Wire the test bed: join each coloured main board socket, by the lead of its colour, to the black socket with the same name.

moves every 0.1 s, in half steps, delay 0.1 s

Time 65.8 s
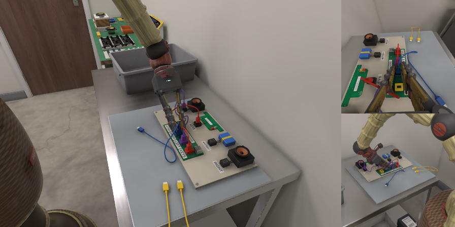C537 R504612386526572435407500463021e434478393

R491474516
R484444536500500500507
R477412552503498501500
R468396552508496504500
R467386542520488507500
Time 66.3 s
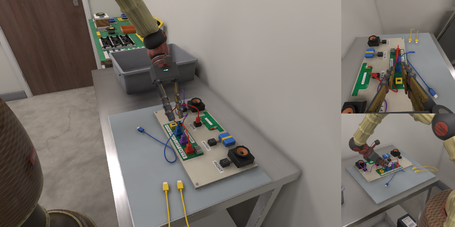C537 R501602393526572436407500462022e429471395

R464386529529480515500
R459398511538474522500
R458420501543472529500
R455450489544470532500
R454480479543468535500
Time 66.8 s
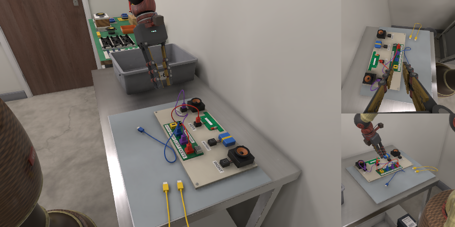C537 R490576400524590464416500445029e411442379

R453518471540468538500
R453552466537470537500
R460590468528476530500
R467612470520484520500
R474616478511492513500
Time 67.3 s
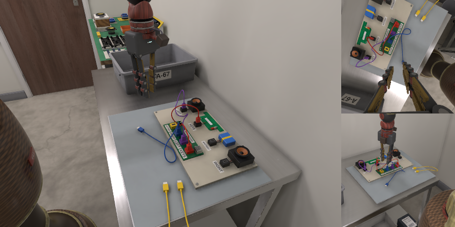C537 R479584394499600500435500424029e414438364

R482606486
R489586493
R492564496
R497532497
R497510497
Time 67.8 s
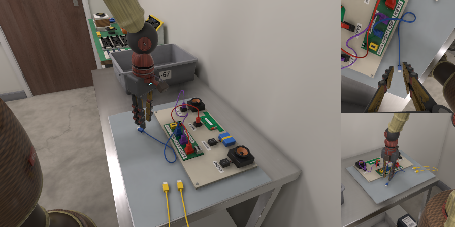C537 R475611391493600505437500422029e428452366

hold
hold
R494512496
R492526495501500497500
R492530495
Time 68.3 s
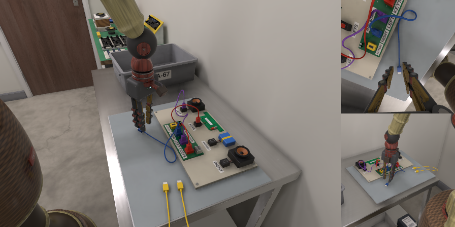C537 R474613390494600505437500422029e429454367

R497524497500500500471
R497518499
R500510500
R499504498
hold
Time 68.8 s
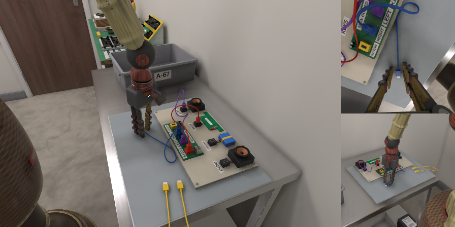C537 R473620390494600505437500422027e432458368

Re511502507
hold
hold
hold
R507468495
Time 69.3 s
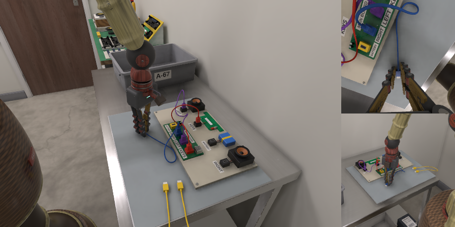C537 R473620390494600505437500422014e432458368

R515434490501502497500
R526402479499502496500
R536390470493504494500
R552388463486510486500
R563396457479514478500
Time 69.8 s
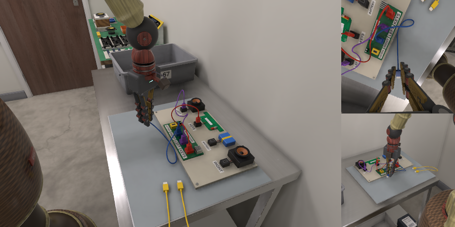C537 R479602386497600504436501423014e425447363

R574410453470516473500
R582426450465520468500
R585444449461522465500
R589458447459522464500
R589476447457524465500
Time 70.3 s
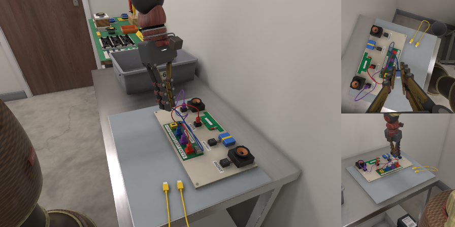C537 R498581374519595477424499435014e417440362

R590490449455524466500
R590506449453522466500
R588520450454522468500
R584540449456520474500
R578556451459518477500
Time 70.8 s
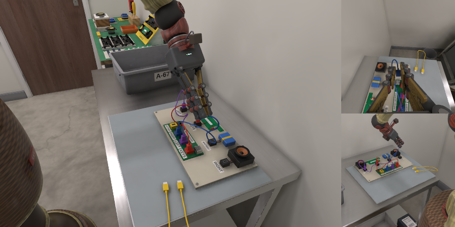C537 R522581360533570437412499453014e431458372

R563574457468514482500
R547584467479508489500
R528578479489502493500
R512564487
R502536495
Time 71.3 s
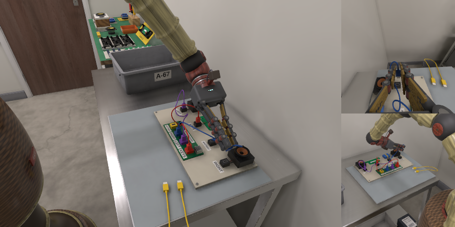C537 R538600351531548418407499464014e448491378

hold
hold
R497500499
hold
hold
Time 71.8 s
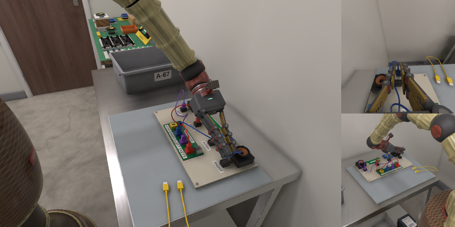C537 R538605351532548418407500463014e449495378

hold
hold
R497496497
hold
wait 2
R499508503
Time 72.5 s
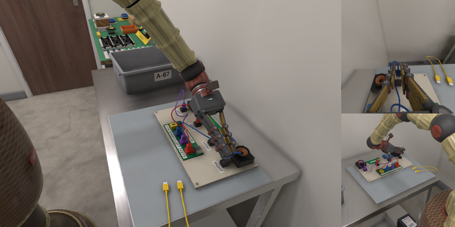C537 R538605351532548418407500463014e449495378

R500518506
R500520504
R499512503
R497508499
R497506499502498499500
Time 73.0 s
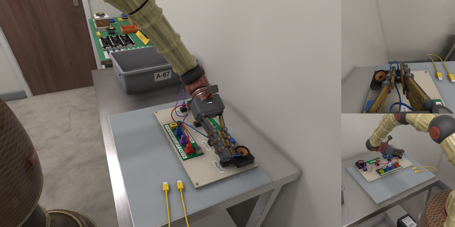C537 R538610352532548418407500463014e450499379

R496502501508498504500
R495500504515500505500
R494502507522500509500
R493502509528500513500
R494506507533500513500
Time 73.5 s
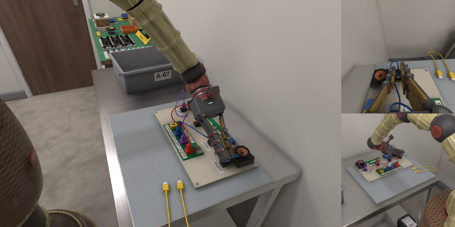C537 R538610352531555423407500463014e450495377

R493510505531500514500
R493514505521500509500
R494518502
R493520503
R492522501
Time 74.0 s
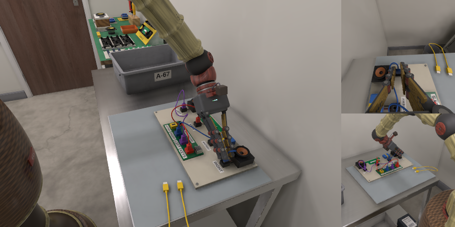C537 R538611353526571435407500463014e450488372

R492520501
R491518499
R491520499
R492520496
hold
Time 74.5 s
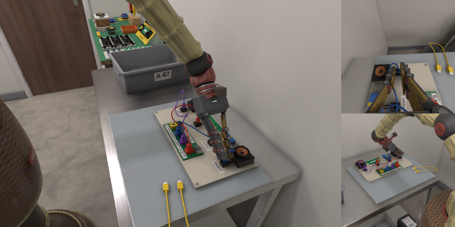C537 R538612354526571434407500463014e450489373

hold
R495510498503500503510
R497500497503500503508
R497498499
hold
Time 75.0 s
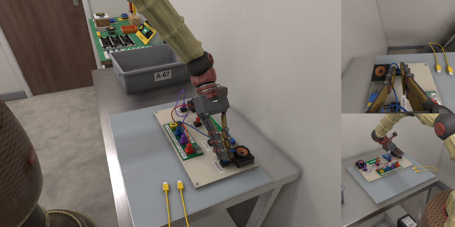C537 R538612354525571435407499463014e450488373

R497496499
R497494497502500499500
hold
hold
hold
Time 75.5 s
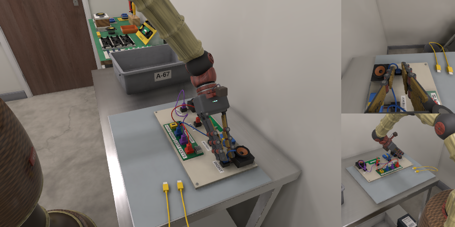C537 R538612354526572435407500463022e450487372

hold
R493476515
R485450533500500500507
R476420545502500499500
R469406544505502502500
R468392535515506507500
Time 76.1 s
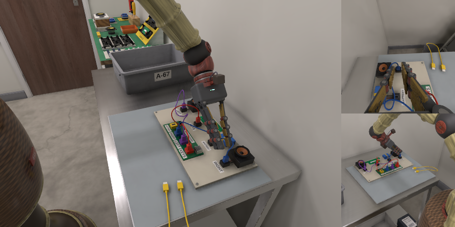C537 R535603360526572436407500463022e446480374

R466392517528510511500
R462400491537514514500
R458414467544516515500
R453440449549516516500
R452464435551516515500
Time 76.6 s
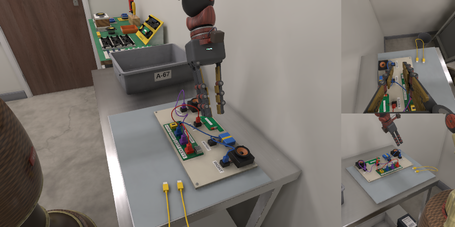C537 R525577362514588455404501471029e434455364

R449496421548516514500
R449520415545514513500
R449550415540512510500
R455570421534510506500
R462590433523508504500
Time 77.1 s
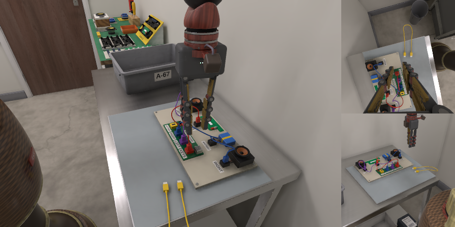C537 R513578343501600495401500484029e428445341

R468598448514506503500
R477598466507502502500
R484590480
R489574489
R492554496
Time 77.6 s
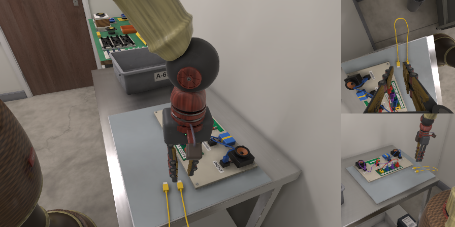C537 R506604330498600508401499488029e437456330

R496528500
hold
hold
hold
hold
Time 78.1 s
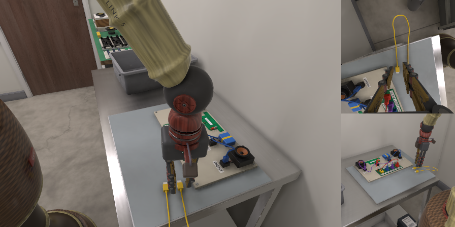C537 R505612329499600508401500488029e440461329

hold
R499496503
R497494503
hold
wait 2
R500506500
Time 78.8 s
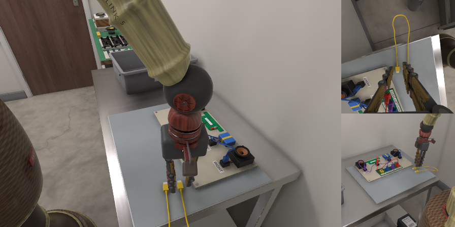C537 R505612330499600508401500488029e440461330

R501514502
R501518502502498499500
R501516502
R500518500499498498500
R498520501499500498471
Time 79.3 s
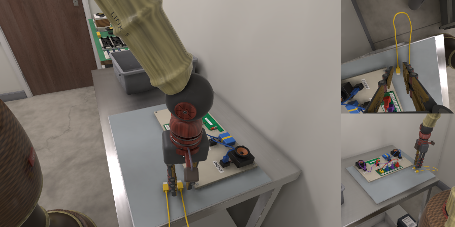C537 R506616330499600509401500487029e442464329

R496516501
R498512501
hold
R498500501
hold
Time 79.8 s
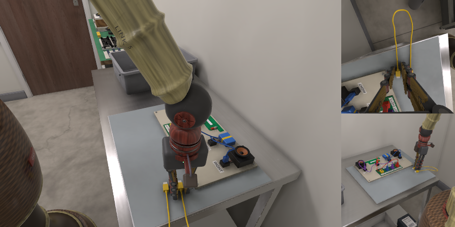C537 R506620330499600508401500487016e444467329

hold
hold
hold
R498468507
R498436518497498499500
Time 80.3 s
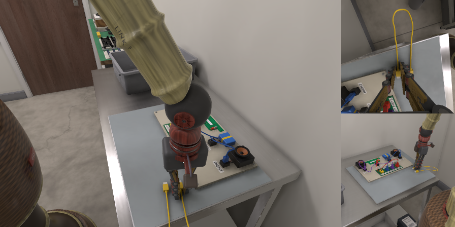C537 R506620330499600508401500487014e444467329

R496408536491498499500
R492398552485498499500
R494400569473494497500
R494414581462492495500
R493434590454490492500
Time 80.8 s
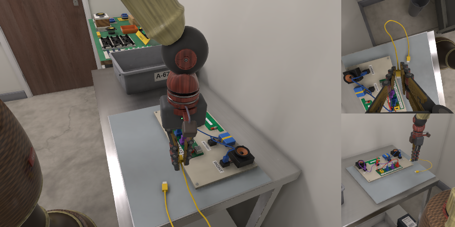C537 R505598340501600497401501484014e433452340

R494448592451490489500
R492464593448488487500
R490476593446488488500
R490490593448490486500
R492502593448488481500
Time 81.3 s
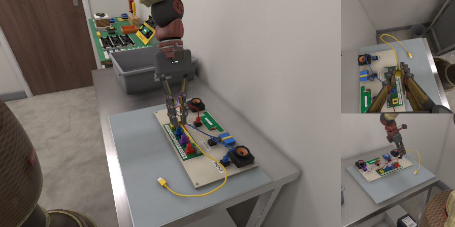C537 R503587365512588454403499474014e426451368

R491518591448488481500
R490534587451488482500
R490552574458490486500
R492564559470492488500
R494566534485496493500
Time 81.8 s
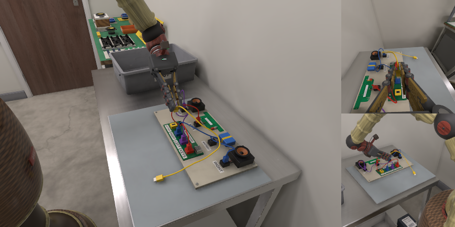C537 R501593389529556423406500465014e427475398

R497556514495498498500
R497532503
R497510499
hold
hold
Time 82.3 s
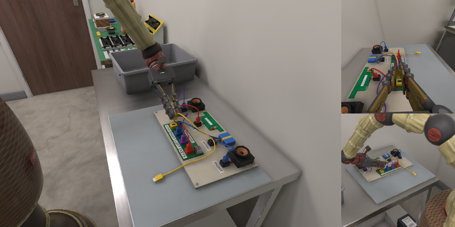C537 R500605394532549419407500463014e429489405

hold
hold
R500498496
R500498494
hold
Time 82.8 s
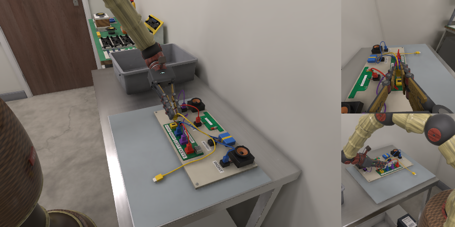C537 R500605394532549419407500463014e429489405

hold
hold
hold
hold
hold
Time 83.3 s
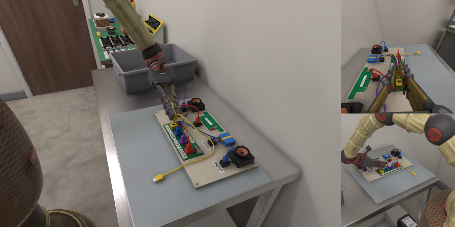C537 R501605394532549419407500463014e429489405

hold
hold
R495510498
R493522498
R495522498
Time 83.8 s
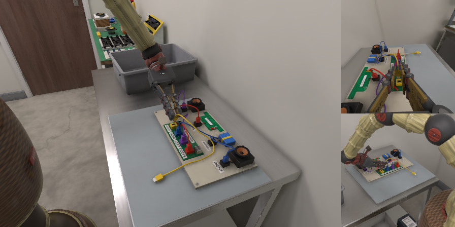C537 R500606394532550419407500463014e429490405

R499514498
R499508498
R497504499502500499500
R496502501507500502500
R495502504513500506500
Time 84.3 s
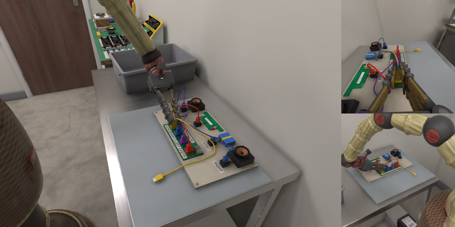C537 R500610394532549419407500463014e430493406

R494502507521500509500
R495504508528500511500
R494506507533500513500
R495510504530500512500
R494514502521500509500
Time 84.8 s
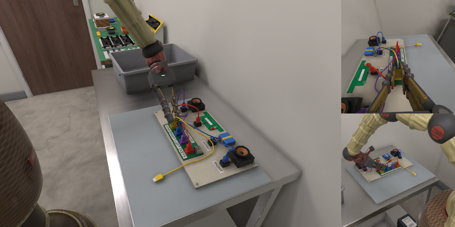C537 R500610395528565429407500463014e430484401

R494518502
R494522502
R494522500
R495518498
hold
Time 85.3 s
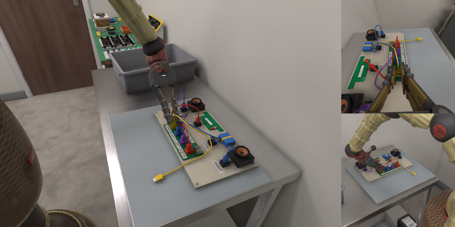C537 R499612396526571434407500463014e430482399

R494518496
R494520496
hold
hold
R496508495504500500510
R499498496504500500508
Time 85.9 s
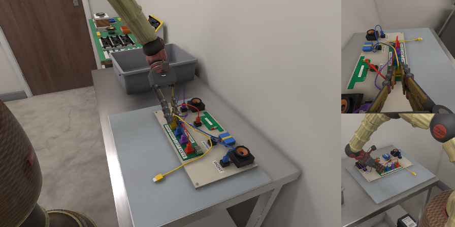C537 R499612396526571434407500463014e430482399

R499496496
hold
hold
hold
hold
